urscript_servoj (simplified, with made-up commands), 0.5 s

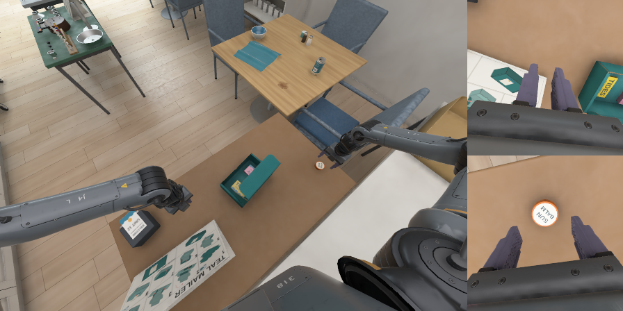R joints 61 85 -104 83 -47 2 -12, 296 -625 85, 0 0 -100, -98 -20 0, 74. L joints 98 24 -125 115 -58 -6 19, 383 120 191, 0 0 -100, 38 -92 0, 23. Torso joints 538. Base. Camera 215 -26 869, 38 -18 -91, -42 -91 0
right: servoj([1.0560, 1.4805, -1.8114, 1.4476, -0.8154, 0.0416, -0.2151])
right: rq_move(54)
left: servoj([1.7157, 0.4150, -2.1797, 1.9984, -1.0127, -0.0961, 0.3363])
left: rq_move(192)
set_torso([0.538])
set_base([0.000, 0.000, 0.0000])

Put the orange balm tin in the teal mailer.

right: servoj([1.0200, 1.4423, -1.8247, 1.4076, -0.7669, 0.0500, -0.2101])
set_base([0.000, 0.000, -0.0002])
